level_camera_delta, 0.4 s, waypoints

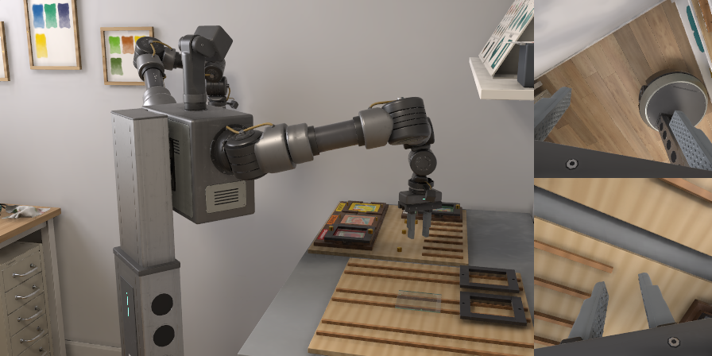R 416 570 1676, -1 100 0, -95 0 -30, 35. L -188 420 2326, 0 100 0, 52 0 -85, 110. Base. Camera 650, 0 23 97, 100 1 0

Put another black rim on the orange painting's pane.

R560501365499551499500 L500500500500500500500 B500500500
